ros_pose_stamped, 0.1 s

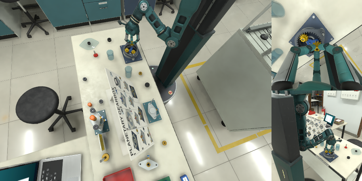R 267 -173 95, 0 0 -100, -100 -6 0, 10, tips 0 -13 152, 12 7 152, -12 7 152. Base. Camera 615 379 787, -24 -29 -93, -85 52 6
pose: {position: {x: 0.2672, y: -0.1732, z: 0.0949}, orientation: {x: -0.729, y: 0.685, z: 0.000, w: 0.000}}
gripper: {position: 0.0103}
thumb: {thumb_x: 0.0000, thumb_y: -0.0127, thumb_z: 0.1515}
index: {index_x: 0.0123, index_y: 0.0071, index_z: 0.1517}
middle: {middle_x: -0.0117, middle_y: 0.0068, middle_z: 0.1522}
base: {forward: 0.0000, left: 0.0000, turn_left: 0.000}

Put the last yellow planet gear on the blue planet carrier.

pose: {position: {x: 0.2668, y: -0.1722, z: 0.0868}, orientation: {x: -0.729, y: 0.685, z: 0.006, w: -0.001}}
gripper: {position: 0.0000}
thumb: {thumb_x: 0.0000, thumb_y: -0.0027, thumb_z: 0.1465}
index: {index_x: -0.0017, index_y: -0.0009, index_z: 0.1438}
middle: {middle_x: 0.0030, middle_y: -0.0021, middle_z: 0.1435}
base: {forward: 0.0001, left: 0.0000, turn_left: 0.000}
